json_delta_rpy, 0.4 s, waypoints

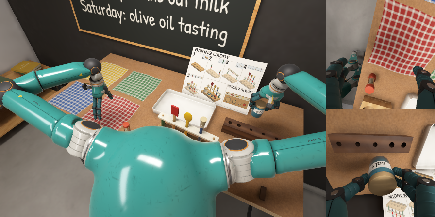R 453 -413 195, 25 3 -97, 22 97 9, 43, tips 0 -30 145, 12 30 147, -12 30 147. L 381 337 145, -1 0 -100, 100 -8 -1, 126, tips 0 75 145, 12 -74 147, -12 -74 147. Base. Camera -248 -69 828, 69 12 -71, 16 -99 0

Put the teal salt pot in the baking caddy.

{"right": {"position": {"x": -1.6, "y": 1.1, "z": 1.8}, "rotation": {"roll": -0.4, "pitch": 0.1, "yaw": 0.0}, "grip": 0.22, "thumb": {"thumb_x": 0.0, "thumb_y": 22.0, "thumb_z": -7.0}, "index": {"index_x": 0.0, "index_y": -17.8, "index_z": -4.9}, "middle": {"middle_x": 0.0, "middle_y": -17.8, "middle_z": -4.8}}, "left": {"position": {"x": -1.6, "y": 1.1, "z": 0.6}, "rotation": {"roll": -0.1, "pitch": -0.2, "yaw": 0.0}}, "base": {"forward": -60.3, "left": 46.1, "turn_left": -11.7}}
